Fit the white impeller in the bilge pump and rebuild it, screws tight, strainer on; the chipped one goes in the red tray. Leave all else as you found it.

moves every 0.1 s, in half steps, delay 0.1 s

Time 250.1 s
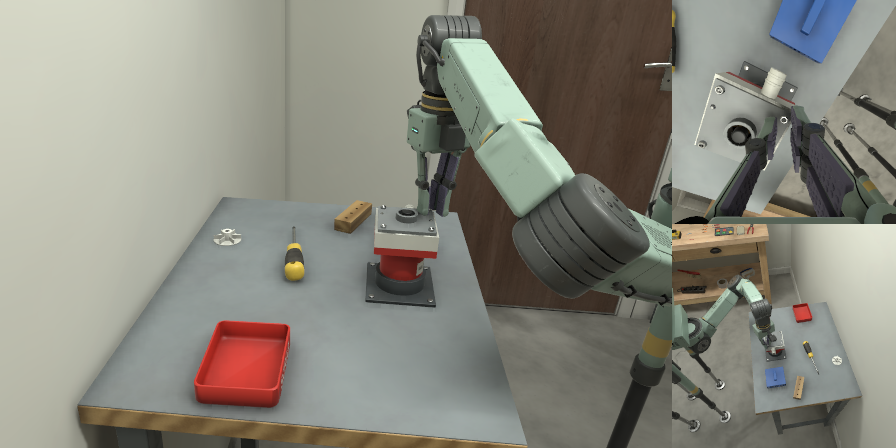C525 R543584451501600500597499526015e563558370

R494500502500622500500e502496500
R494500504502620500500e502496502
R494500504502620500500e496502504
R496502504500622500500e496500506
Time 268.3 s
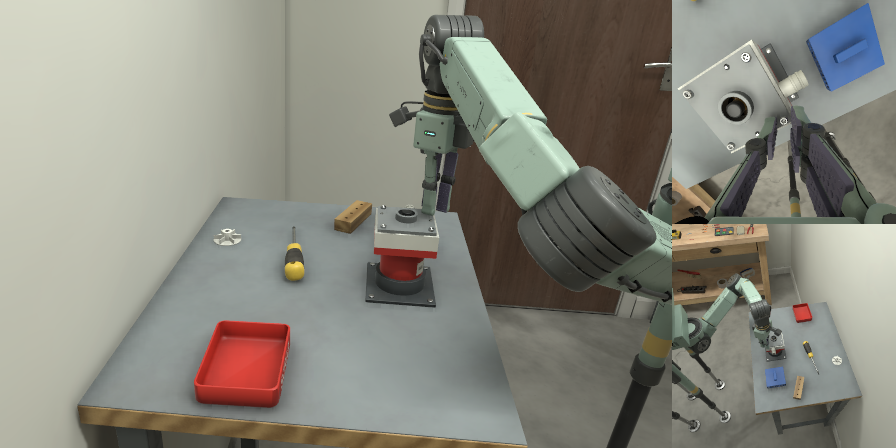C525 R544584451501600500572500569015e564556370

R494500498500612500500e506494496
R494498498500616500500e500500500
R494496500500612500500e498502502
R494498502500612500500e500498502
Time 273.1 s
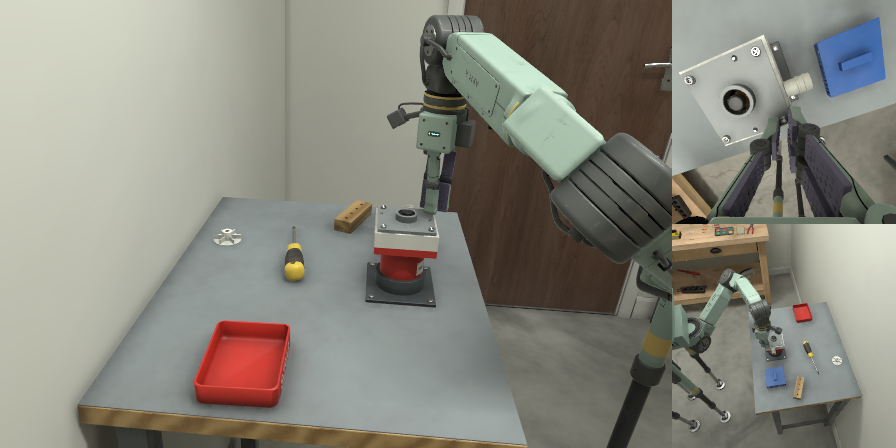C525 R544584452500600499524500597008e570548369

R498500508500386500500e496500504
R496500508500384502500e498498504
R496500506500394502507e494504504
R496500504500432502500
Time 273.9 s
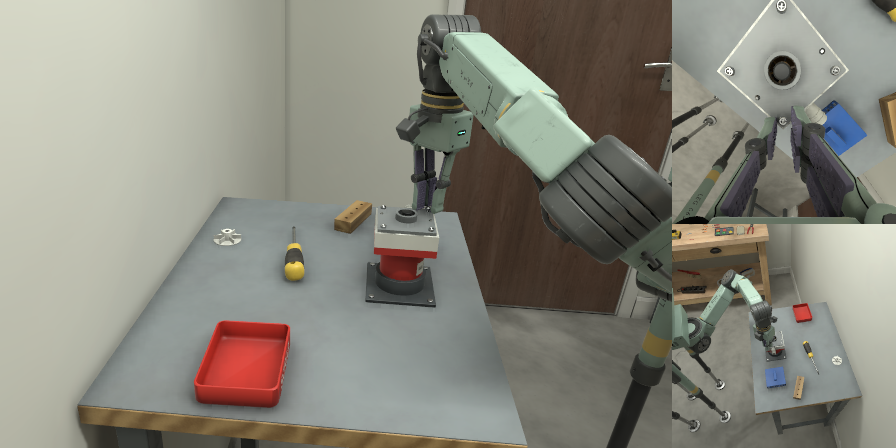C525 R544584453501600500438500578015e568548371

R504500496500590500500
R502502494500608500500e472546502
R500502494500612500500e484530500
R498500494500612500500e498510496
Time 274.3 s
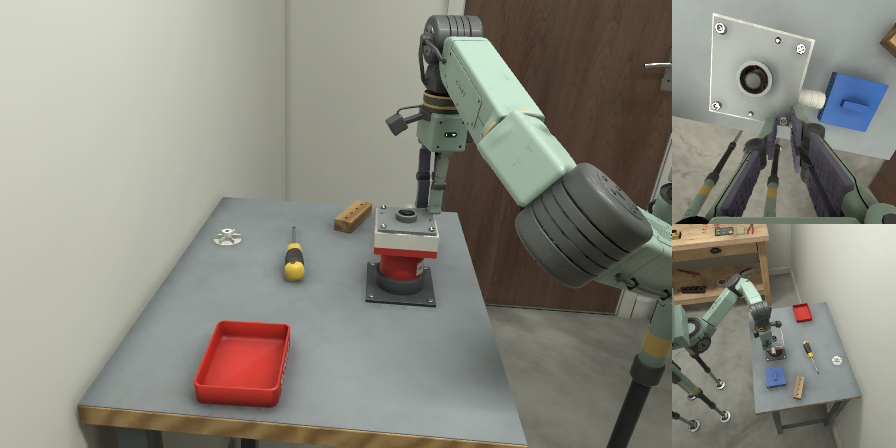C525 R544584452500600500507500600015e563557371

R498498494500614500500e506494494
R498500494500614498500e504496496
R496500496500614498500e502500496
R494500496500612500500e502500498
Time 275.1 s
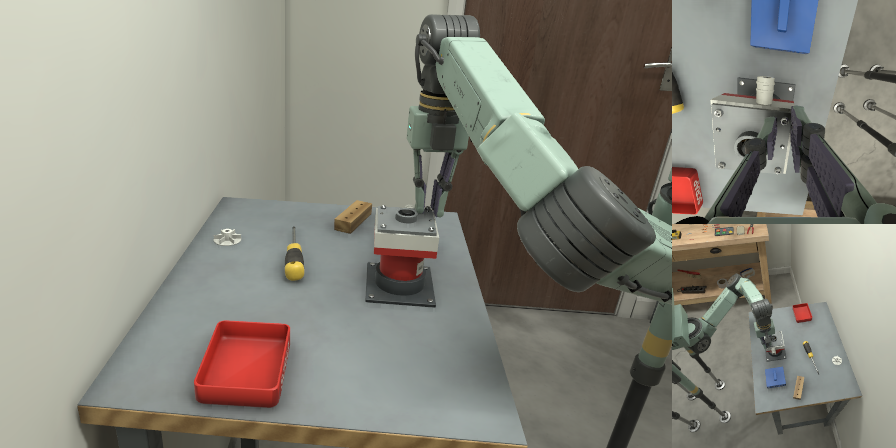C525 R542584451500600500598500482015e564556370

R494500502500614498500e500498502
R496500504500614498500e496500504
R496500506500614500500e496502504
R498502506502616500500e500498504
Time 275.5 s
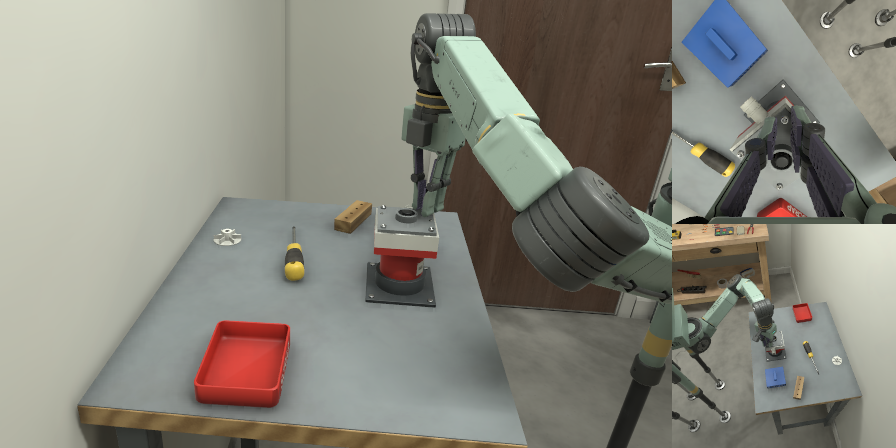C525 R541584451501600500561499421015e563556371

R498504506500614500500e498500504
R500502506500614500500e494504506
R500502506500614500500e498498504
R502500506500614500500e500496502
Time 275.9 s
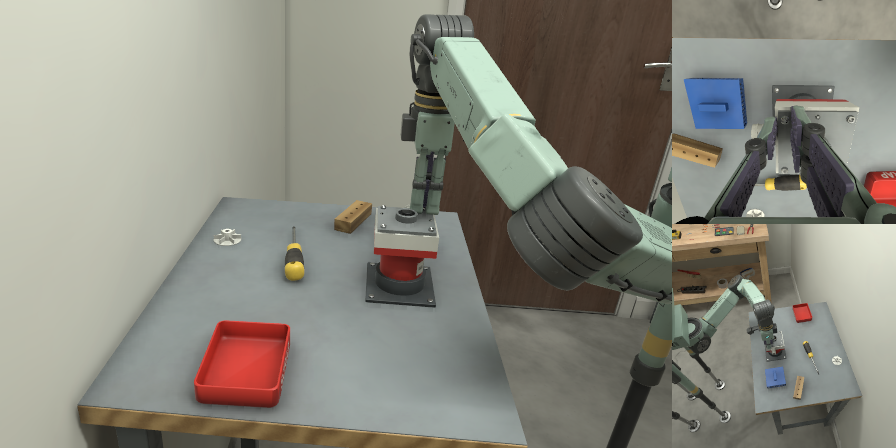C525 R541584453500600500471500404015e562557372

R504500504500612500500e496504504
R504500504500614498500
R504502504500608498492e472540514
R502502504500566500500
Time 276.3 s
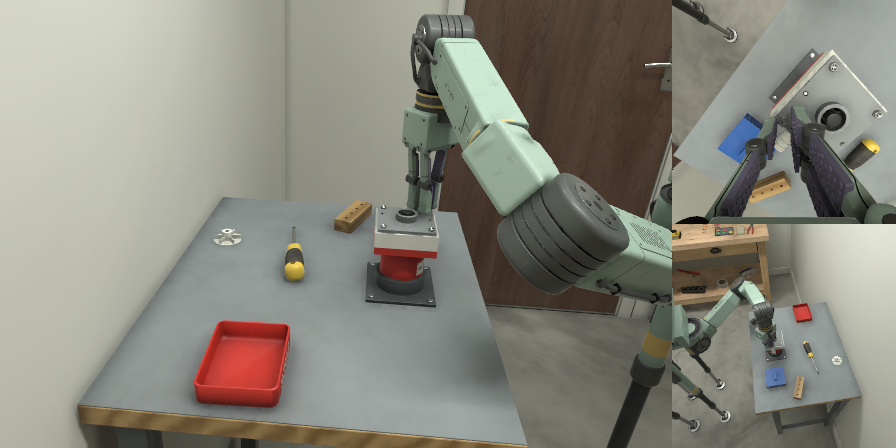C525 R542584454501600500410501456014e559561374

R502500500500524500500
R500500498500504500500
hold
R500500500500498500497
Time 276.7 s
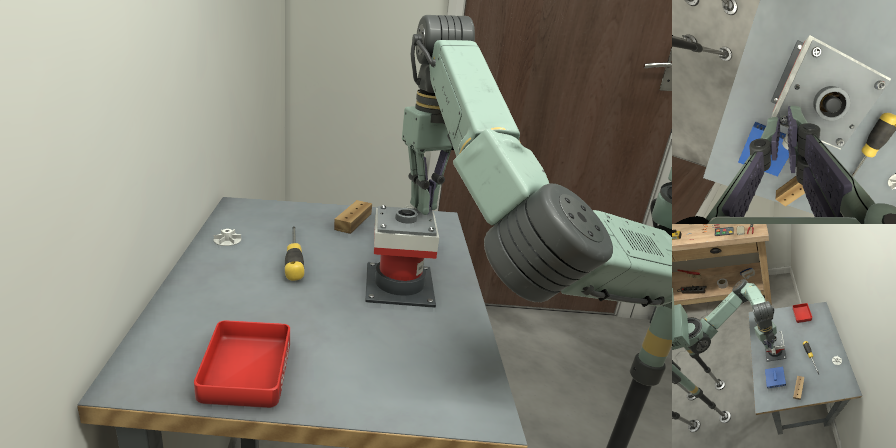C525 R542584454500600500406500466008e558562375

hold
R500500500500500500500
hold
hold
R498500498500454500500
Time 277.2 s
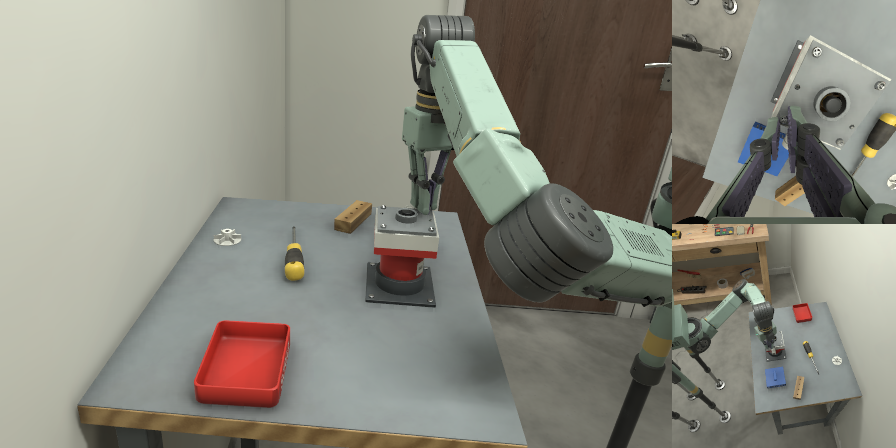C525 R542584454500600500406500466008e558562375

R494498496500406500500
R494498494500386500500
R496498494500386500500e542442485
R498500494498388500500
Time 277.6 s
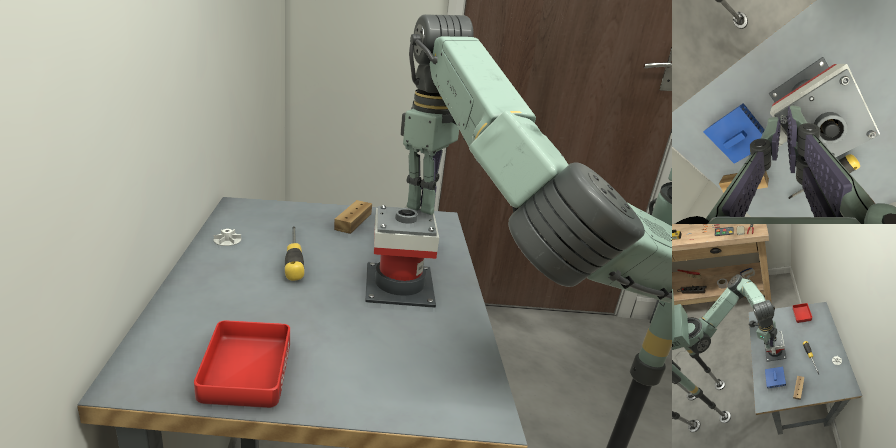C525 R541584453501600500454500411008e565553371

R498498494498386502500e528464492
R500498494500386502500e514490492
R502498494502386500500e512494492
R504498494500386500500e506498494
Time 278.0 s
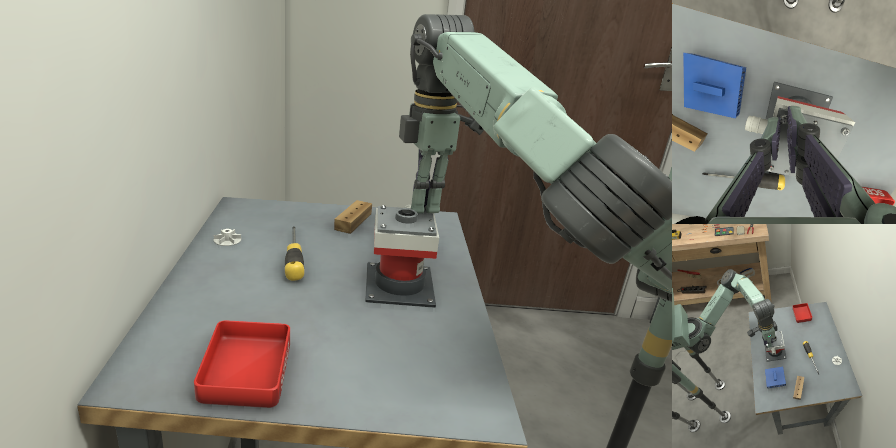C525 R541584452500600500527500404008e569548370

R504500496500388500500e498506496
R504500496500384500500e500504494
R506500496500388500500e508494496
R506498498500386500500e506496496
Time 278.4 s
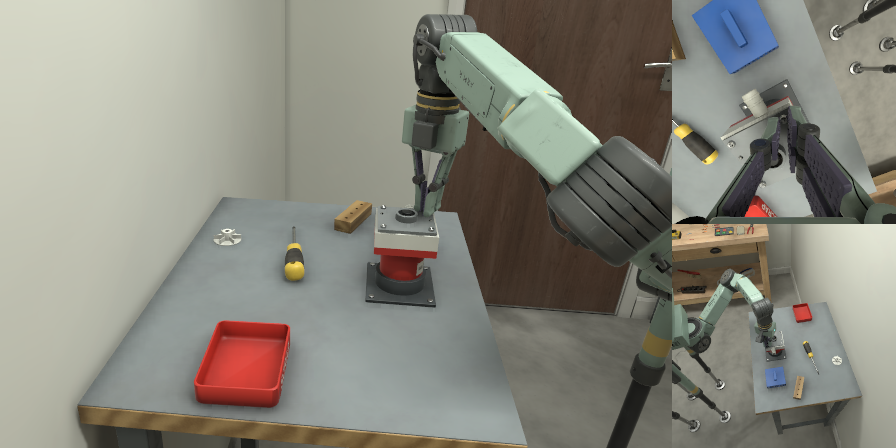C525 R542584451500600500589500455008e570548369

R506500500500384500500e498506498
R506500502500384500500e500502500
R506500502500388500500e502498500
R506500504500386500500e498500502
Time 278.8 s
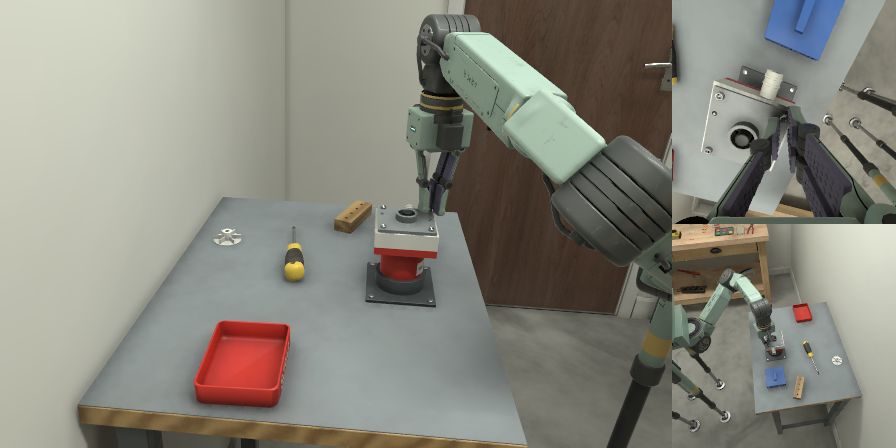C525 R543584451501600500588499547008e571547368

R506500506500386500500e496500504
R504500506498386500500e496500504
R502500506498388500500e496500506
R500500506500386502500e494504504
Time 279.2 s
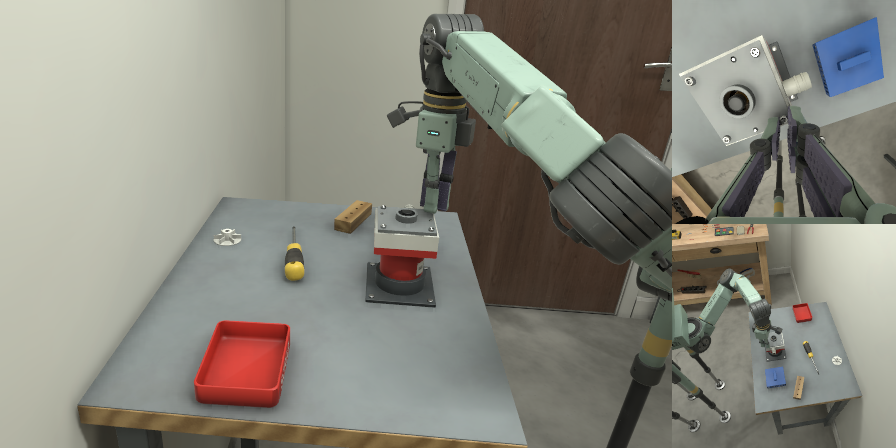C525 R544584452501600500534500594008e570547369

R500500506500388502500e500498504
R498500506500384500500e498496506
R496500506500392500500e490506506
R498500504500432500500e488512506
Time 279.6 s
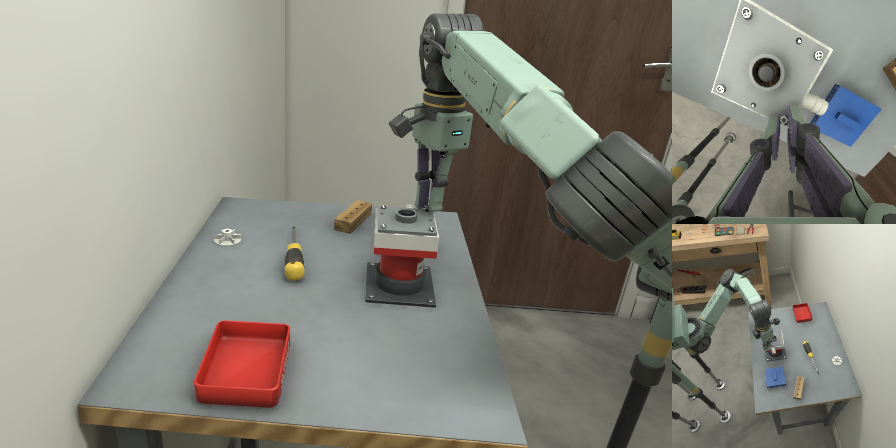C525 R544583453501600500453500588008e570547370

R498500502
hold
hold
hold
hold
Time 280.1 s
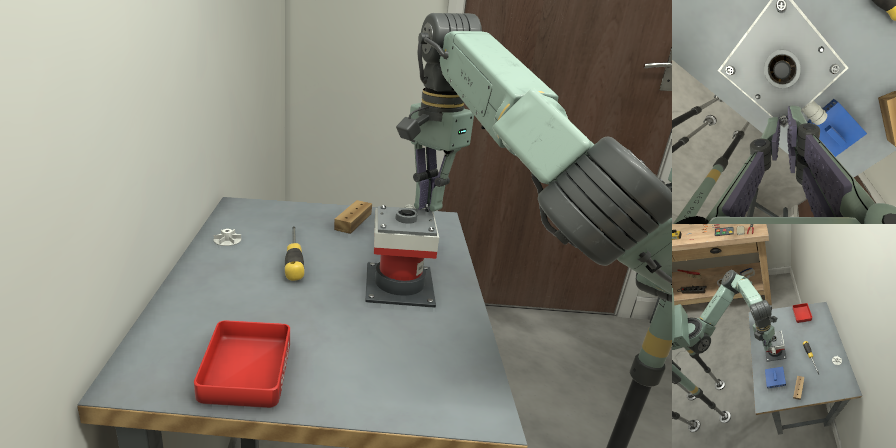C525 R544583454501600500437500577008e568549371

R500502500e498494498
Re496488496
Re496484494
Re496484494
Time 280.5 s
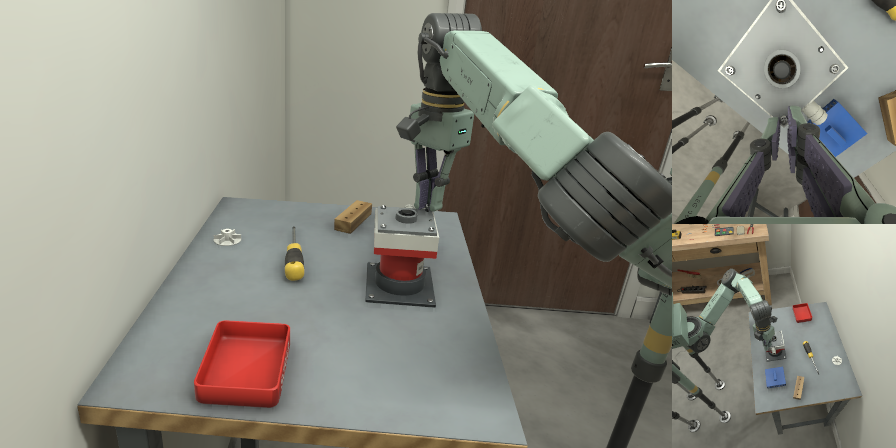C525 R544584454501600500437500578008e568547370

Re496480492
Re496478492
Re496476492
Re494476494
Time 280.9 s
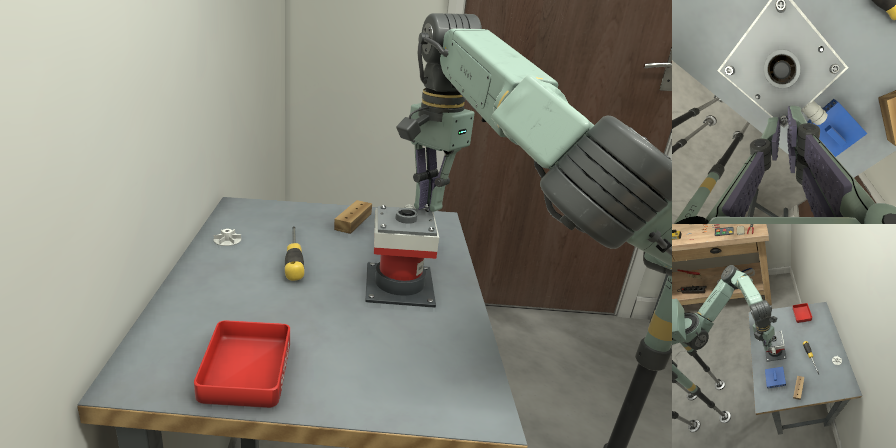C525 R544584454501600500437500578008e567542368

Re494476494
Re496478494
Re496480496
Re496484496
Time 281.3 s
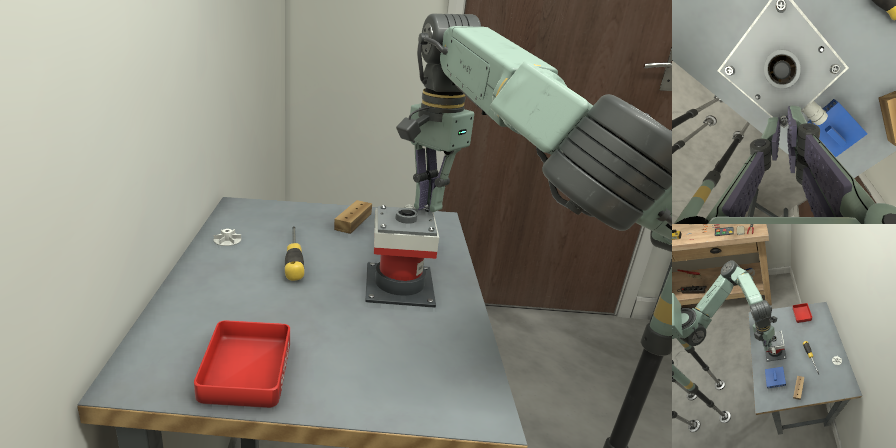C525 R544584454501600500437500578008e566538367

R500498500e498486498
Re498490498
hold
hold
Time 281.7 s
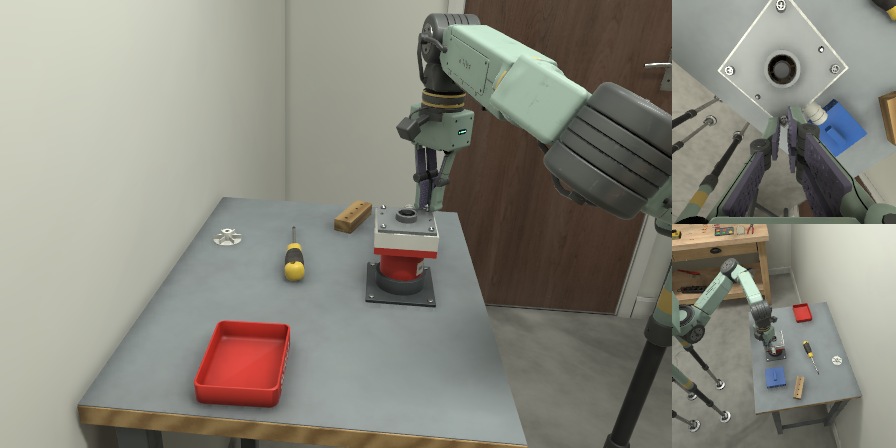C525 R544584454501600500437500578008e565535367

hold
hold
R500478500
R500454500
R498436504500504500500
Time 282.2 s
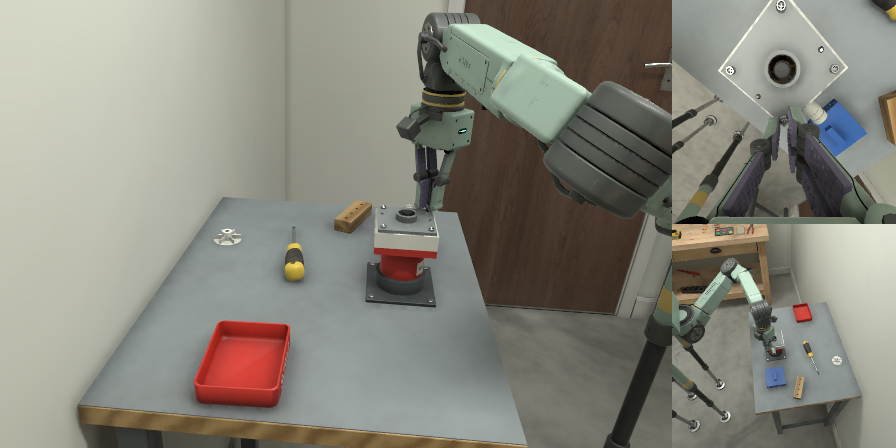C525 R544581454501600500437500577008e566533367

R494434514500514500500
R481456546500548500500
R467486578500584500500e437524581
R461516595498604500500e427542597
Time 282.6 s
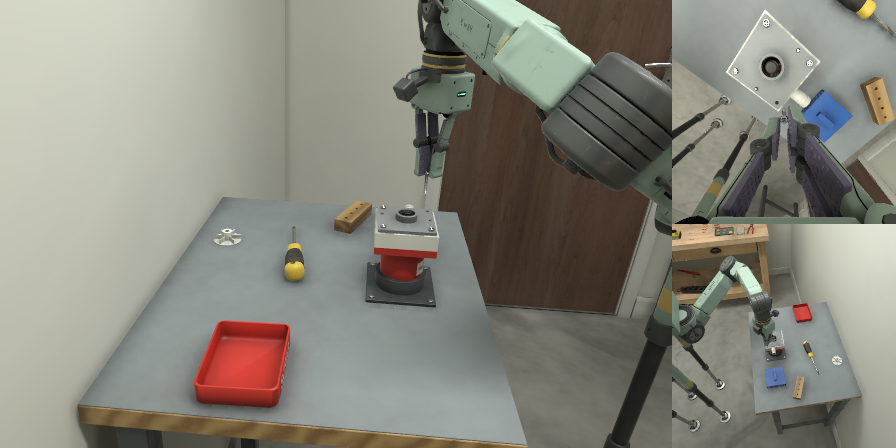C525 R541569460501600500457500590008e559532377

R461532597500610502500e435548597
R463540593500608502500e451540589
R463546593500610500500e467520586
R461548591502606500500e475518584
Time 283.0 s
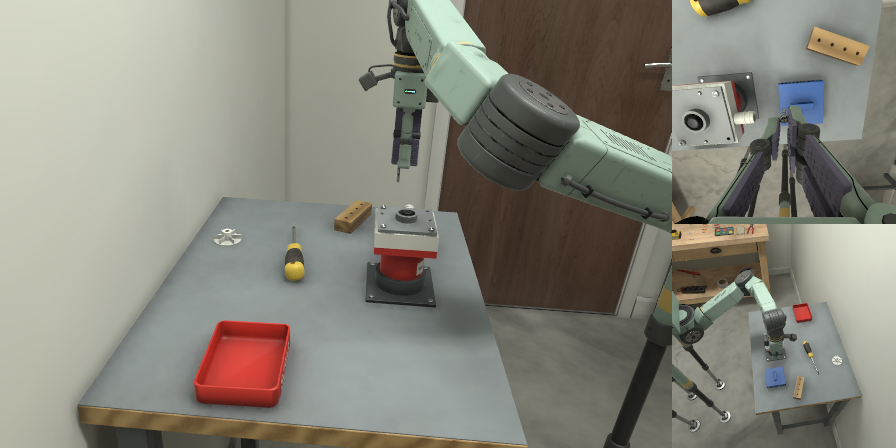C525 R534575478501600499526500596008e550539393

R461546591502608502500e475534586
R461548593502610502500e483524586
R463550589502608502500e491514584
R467550580502594502500
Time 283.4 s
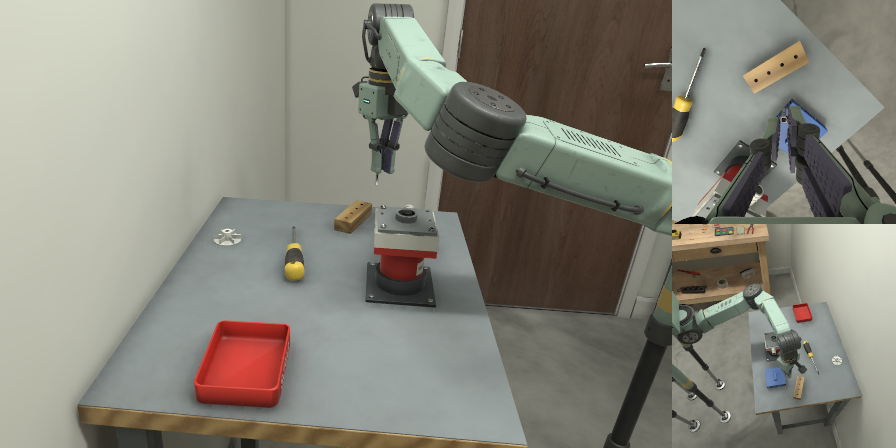C525 R525586500501600499592500540008e544544417

R473554566502578502500
R483552538502546502500
R492544514502518502500
R496526500
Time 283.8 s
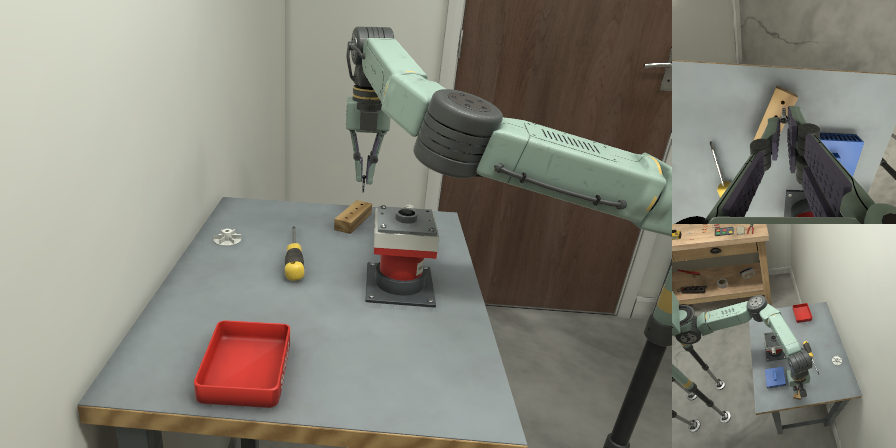C525 R520596511500600499600500495008e544549426

hold
R500500500
R500500500500500500500
R500500500
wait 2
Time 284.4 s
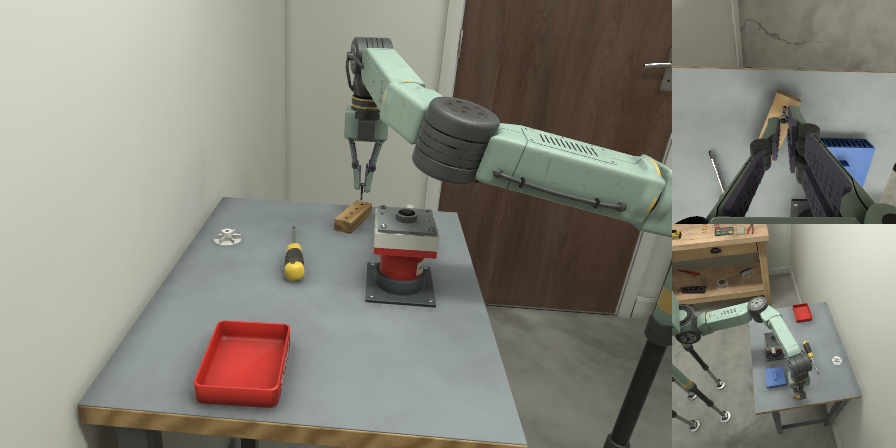C525 R520599511500600500600500494008e543551425

hold
R502502498
R502504498
R500506498
R500508500
R500510500
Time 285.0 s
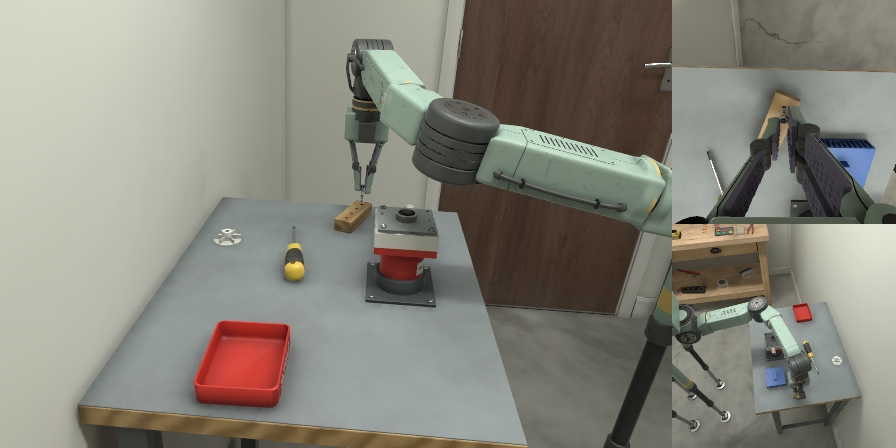C525 R520600511500600500600500494008e543551425

R500510500
R500510500
R500510500
R500510500
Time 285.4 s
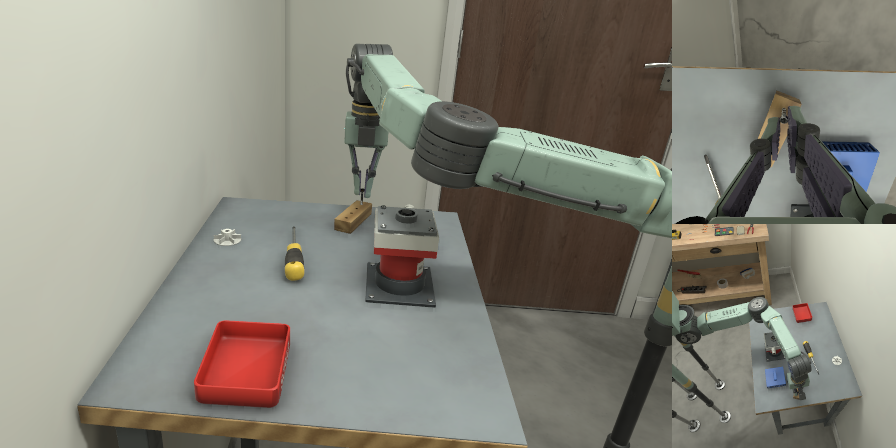C525 R520602511500600500600500494008e543553425

R500510498
R500510500
R500510500
R500512500
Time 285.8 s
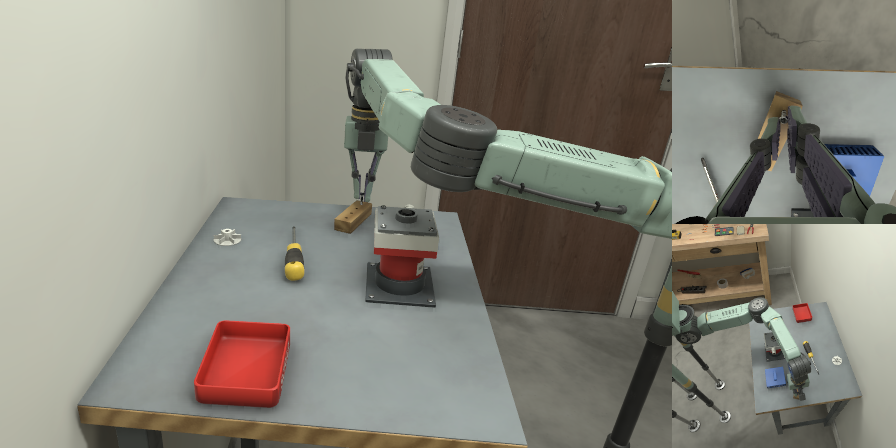C525 R520605511500600499600500494008e543554424

R500510500
hold
hold
hold
R500498500500500500507
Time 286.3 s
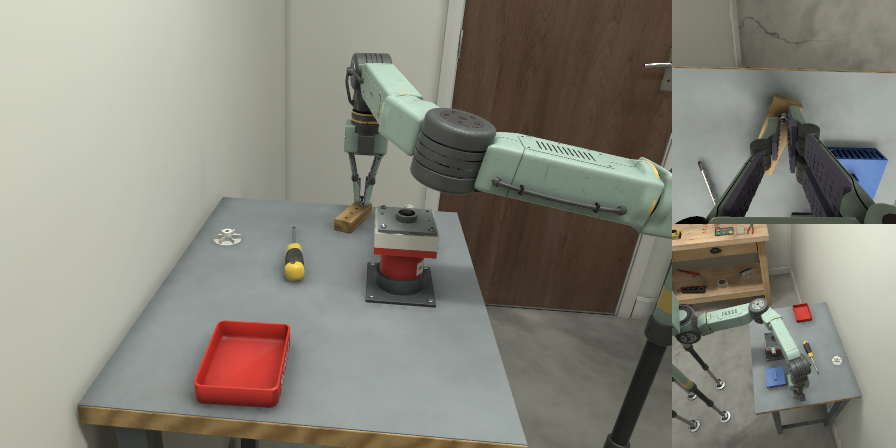C525 R520606511500600500600500494008e543554424

hold
hold
hold
R500492500
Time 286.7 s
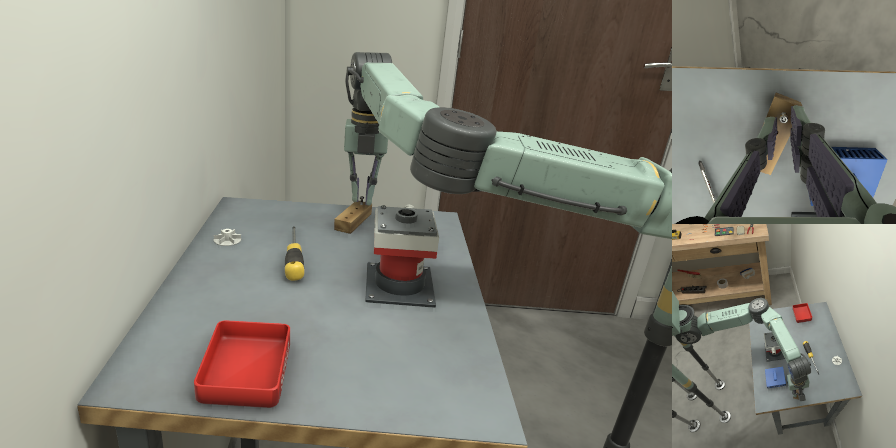C525 R520606511500600499600500494015e543554424

R500476500
R504460488500514500500
R509448466500536500500
R515444440500562500500
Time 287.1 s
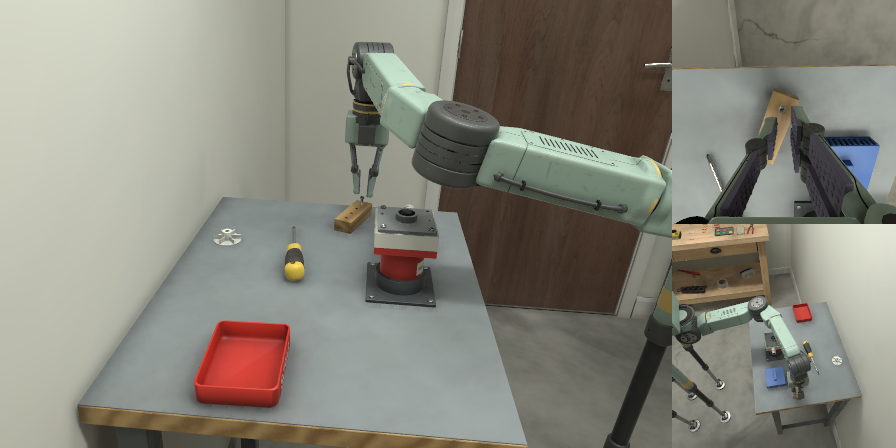C525 R521600509499600500599500486015e543552424

R521442418500584498500e509466418
R525442404500600498500e515462406
R526444402500602498500e519472408
R526448400498604498500e527470408
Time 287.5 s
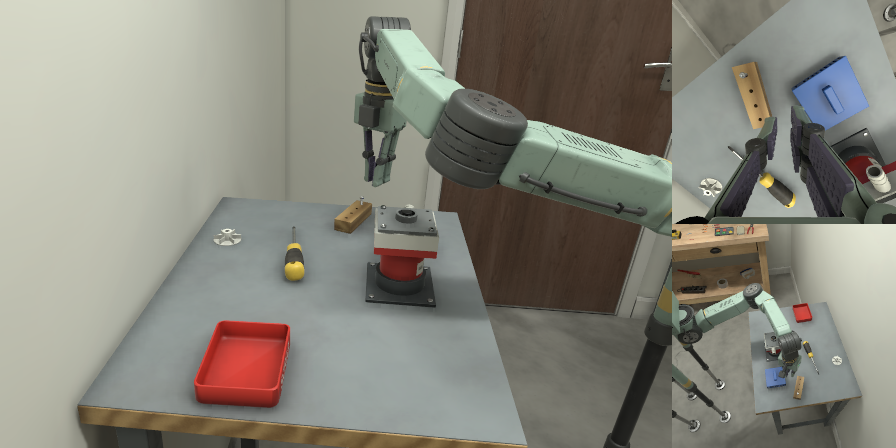C525 R525587492499600501571501430015e545545408

R528452398498604498500e529480410
R530462396498604498500e535482407
R530476394498604498500e539492405
R530488390498604498500e550494401
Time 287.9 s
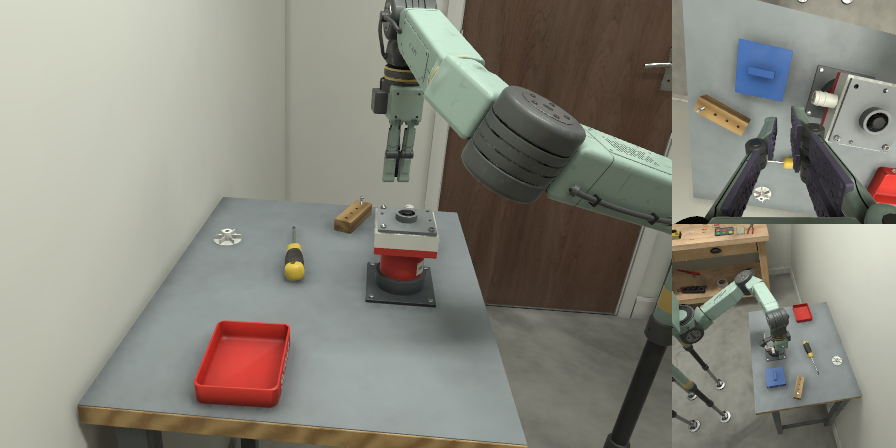C525 R532577467499600501493501400015e554540382

R530494386498606498500e562492397
R530496388498602498500e559510405
R528498396500596498500e561516413
R523512414500580498500e555518429
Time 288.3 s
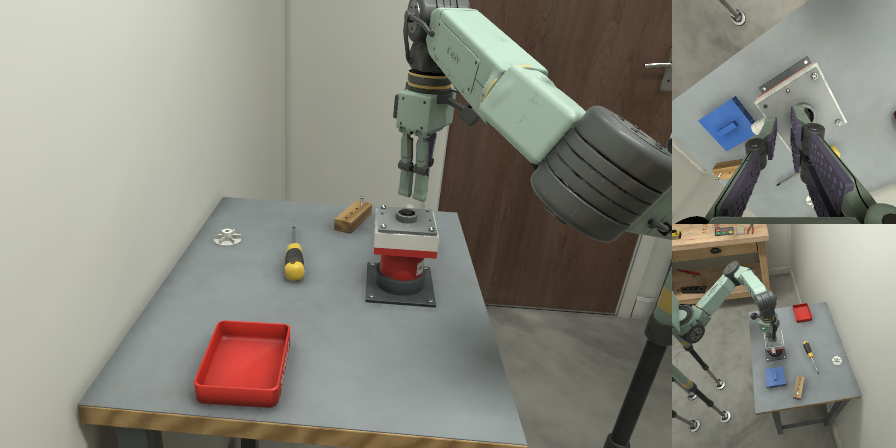C525 R538576444500600501427500432015e567542361

R515530444498552500500
R506540474498526500500
R502536492498508498500
R502522498
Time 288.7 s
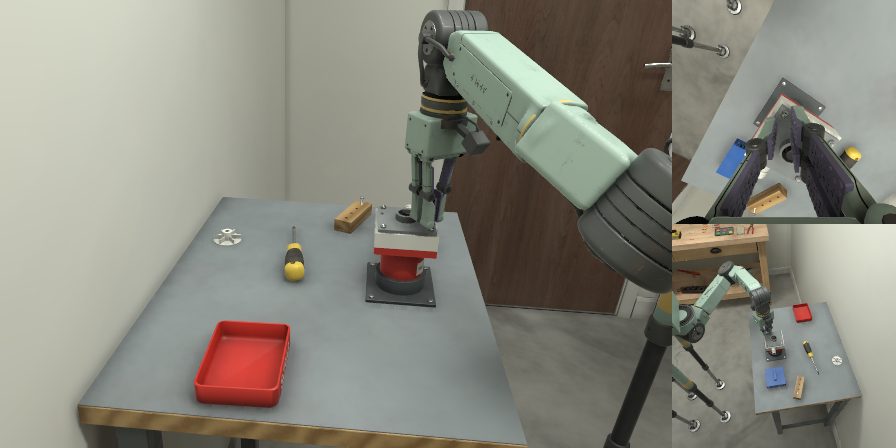C525 R540582436500600501412500452015e571546355

R500510500
R500502500500500500500
hold
R500502500500500500485
hold
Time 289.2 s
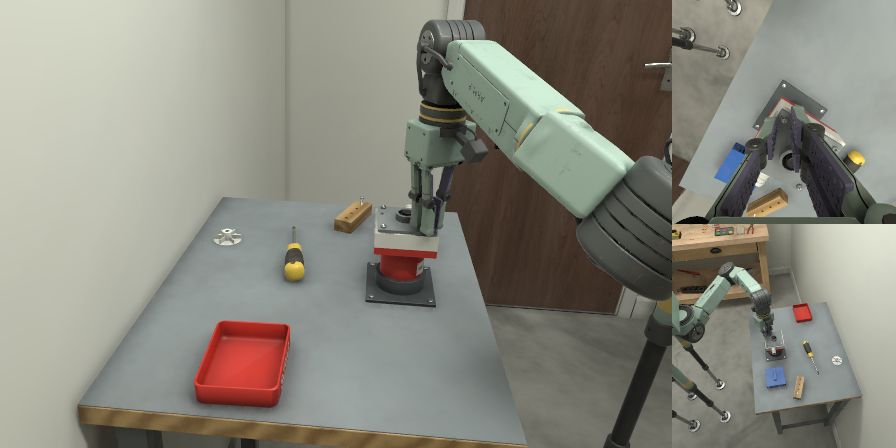C525 R540584436500600500412500452015e571548354

hold
R500500500
hold
hold
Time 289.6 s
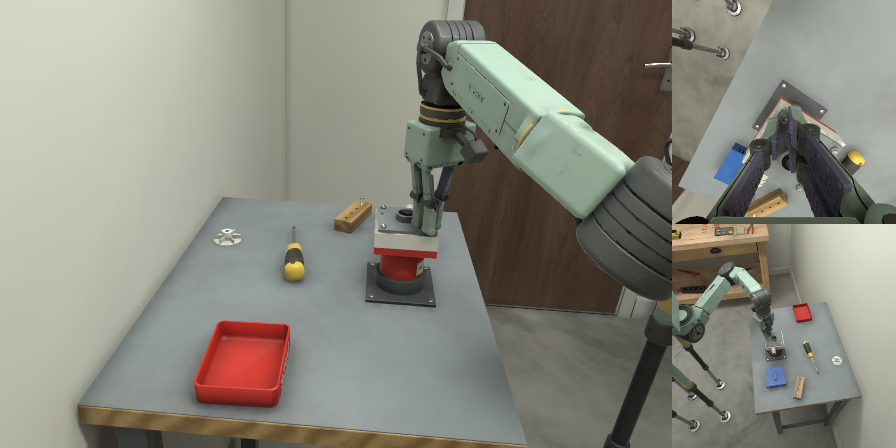C525 R540584436500600500412500452008e571548354

hold
hold
hold
hold
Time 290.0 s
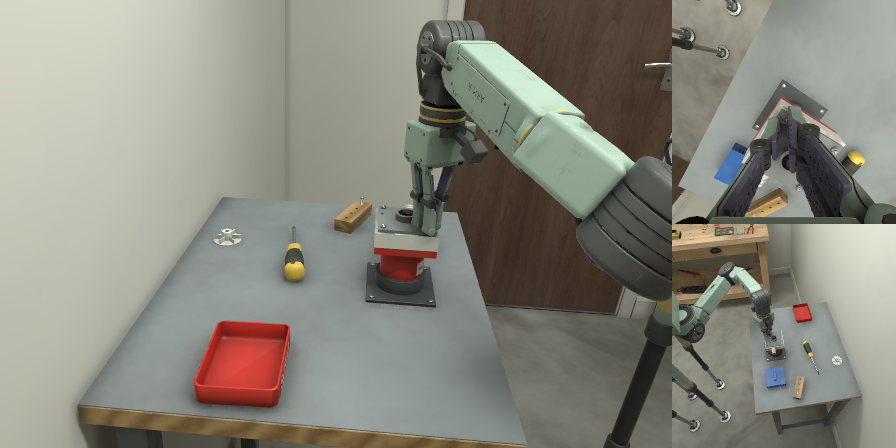C525 R540584436500600500412500452008e571548354

R498500498500450500500
R496500496500402500500
R496500494500380500500e530444494
R498500494500382500500
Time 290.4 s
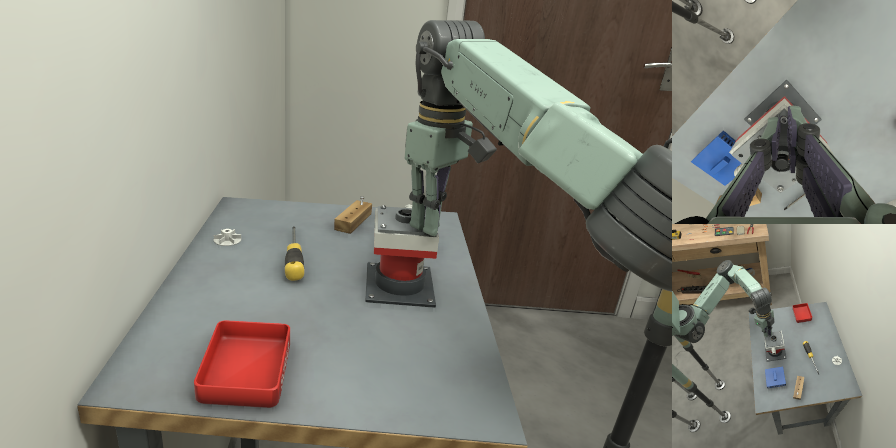C525 R540584435500600500434500425008e573544354

R500500494500380500500
R500500494500380500500e520470500
R502500494498380500500e508492498
R504500494498378500500e506496498
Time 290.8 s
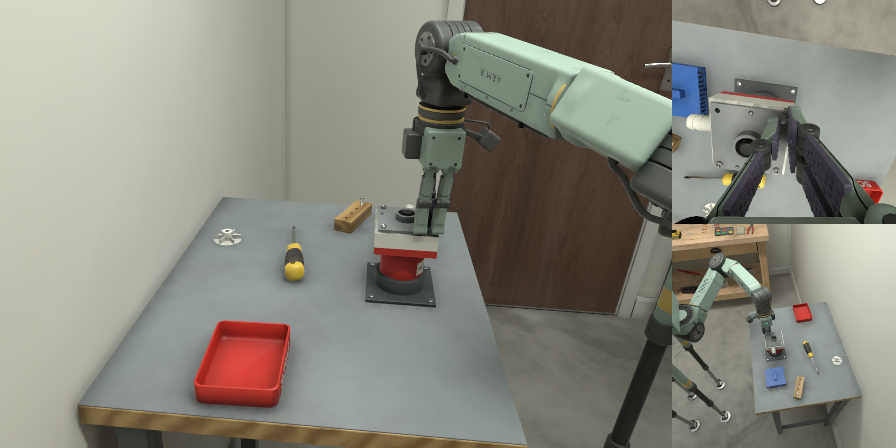C525 R539584434500600500516500401008e579534353

R504500496500378500500e504498498
R506500498500380500500e508490498
R506500498500380500500e506496498
R506500500500378500500e502504496
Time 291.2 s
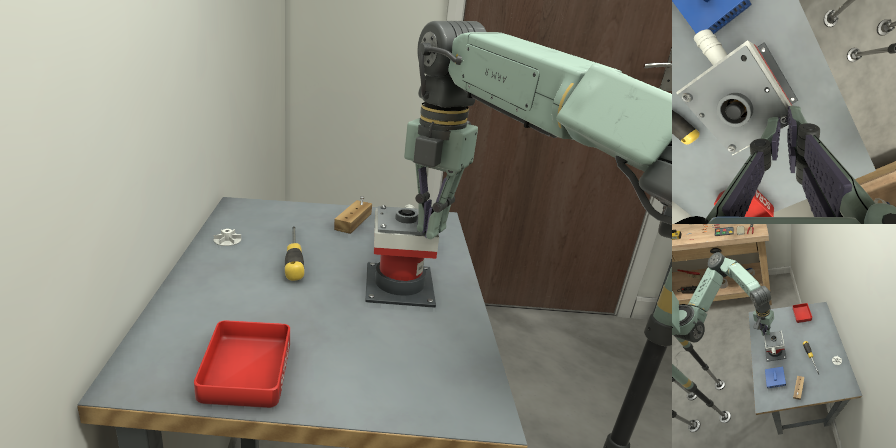C525 R541584433500600500592500460008e581533352

R506500502500378500500e502500498
R506500504500380500500e500500500
R504500504500380500500e500498500
R504500506500380500500e502492502
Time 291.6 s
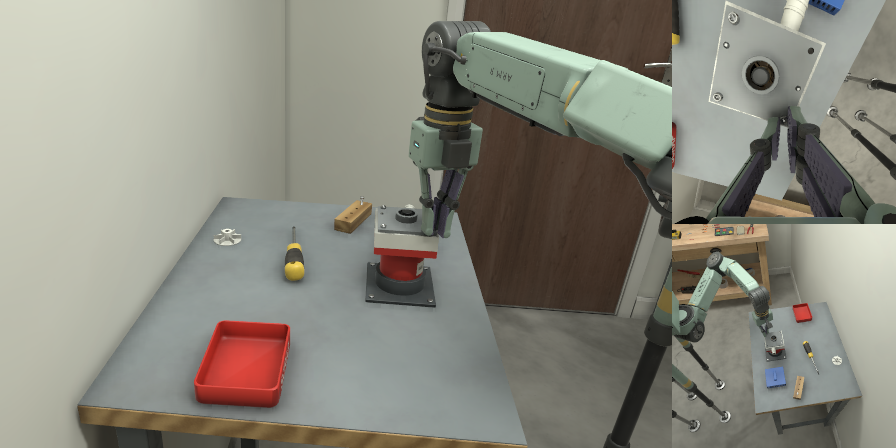C525 R542584433500600500588500547008e581533352

R502500506500380500500e498498502
R502500508500378500500e494504502
R500500508500380500500e496498504
R498498508500380502500e494502504
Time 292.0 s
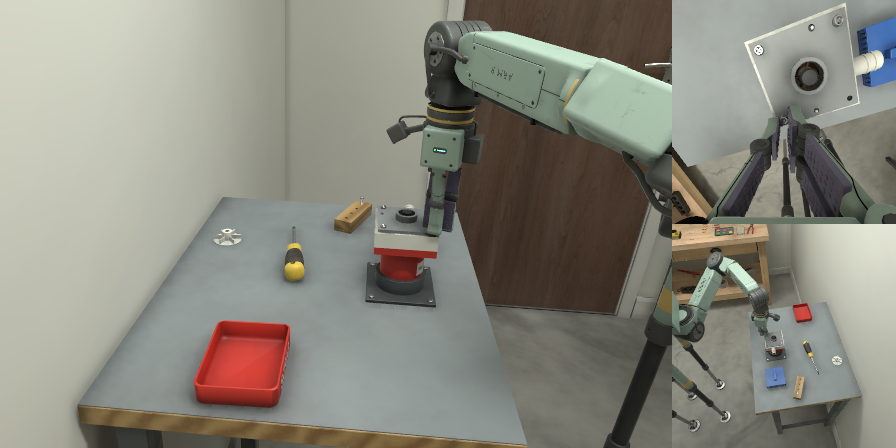C525 R543584434501600500518500598008e581532353

R496498506500380502500e488512504
R496498506500380500500e488512504
R494498506500380500500e494500506
R494498504500378500500e496498506
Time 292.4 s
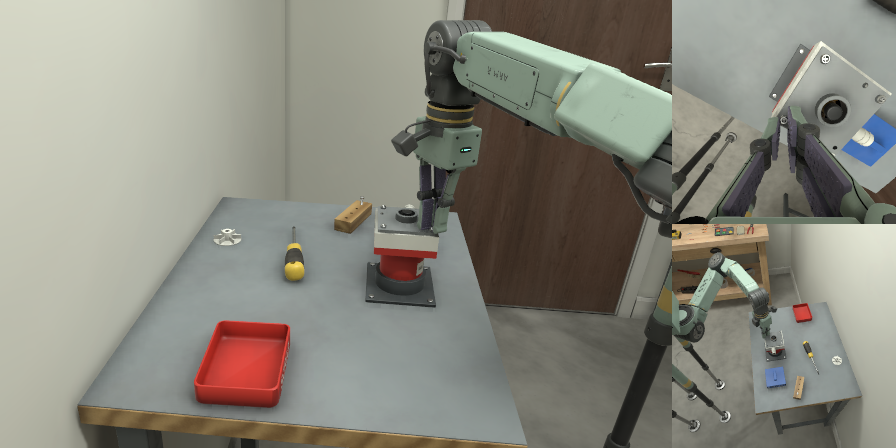C525 R542584435501600500436500576008e579534353

R492498502498378502500e506480506
R492498502498388500510e510472506
R496498500498430500507e506484504
hold
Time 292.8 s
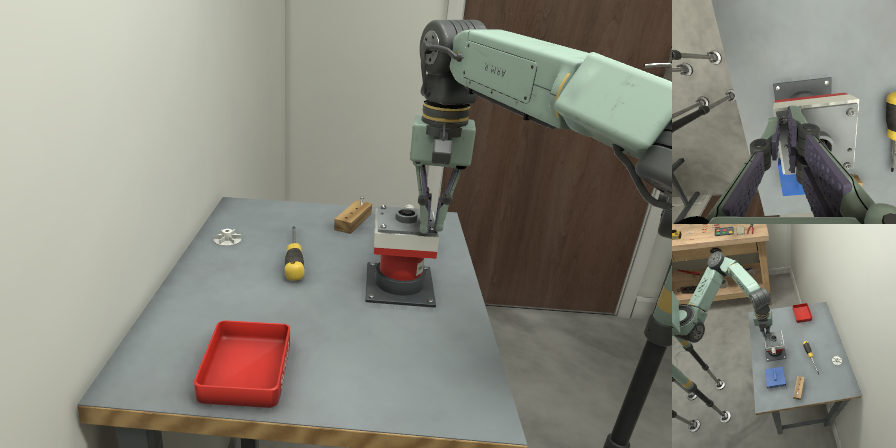C525 R541584436501600500400501504011e580530355

R500500500500496500500
R500500500500508500500
R502500500500550500500
R506498500500594500500
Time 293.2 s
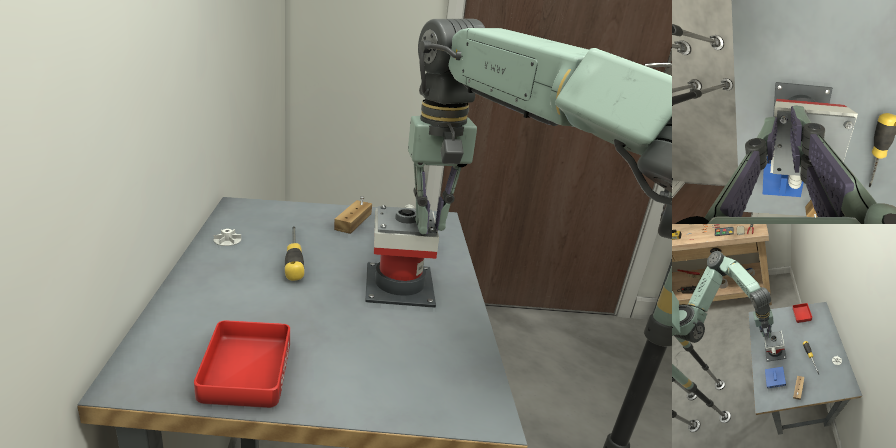C525 R541584436501600500400501505015e579532354

R506498498500618500500
R504498496500622500500
R504500494500620500500e488534494
R504502494500620500500e502508494
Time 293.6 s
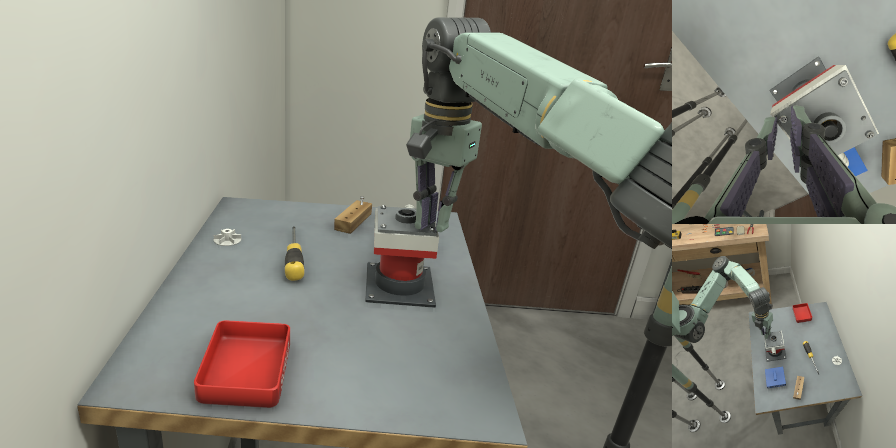C525 R542583435500600500437500578015e575542353

R502502494500622500500e502506494
R500504494500620500500e504502496
R498504494500620500500e502506496
R498502492500622500500e504504496
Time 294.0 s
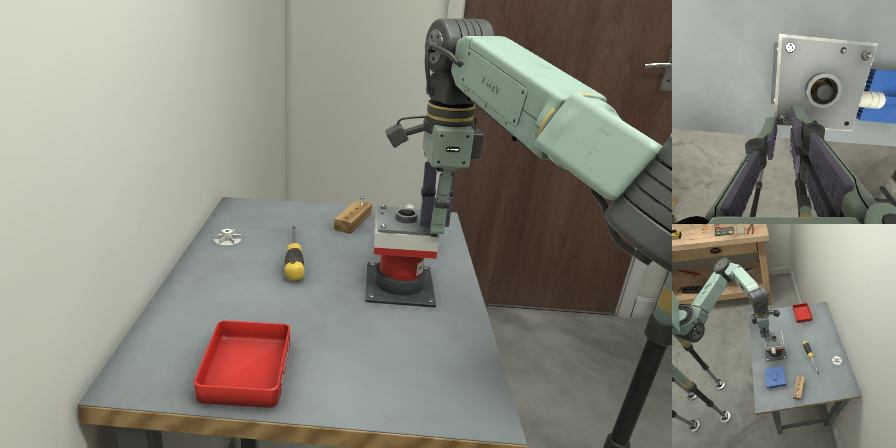C525 R543584434500600500511500599015e575542352

R496498494500618500500e506496496
R496500496500618500500e504496498
R496500498500618500500e500500500
R494500498500620500500e500500500
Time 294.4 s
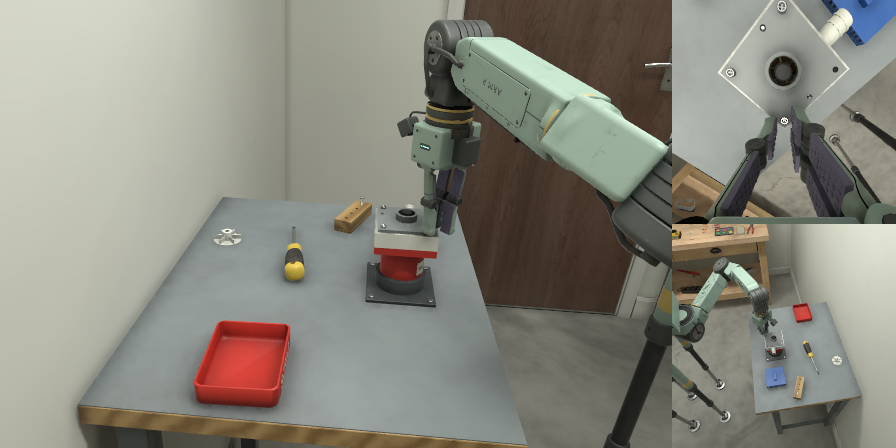C525 R542584433500600500590500544015e576542352

R492500500500620500500e498500502
R494500500500620500500e500496502
R494500502500620500500e498496504
R494500504500622500500e494502504
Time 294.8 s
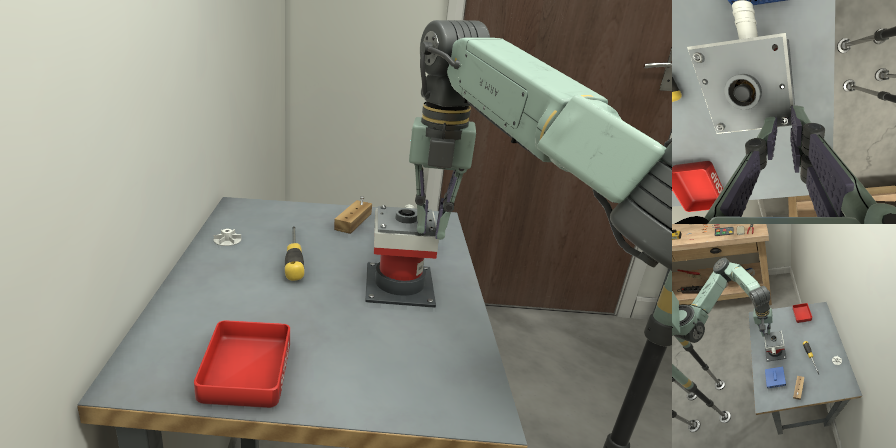C525 R541584433500600500595500469015e576542352

R496500506500620500500e496496506
R498500506500620500500e492504506
R498500506500620500500e496498504
R498500506500620500500e494500506
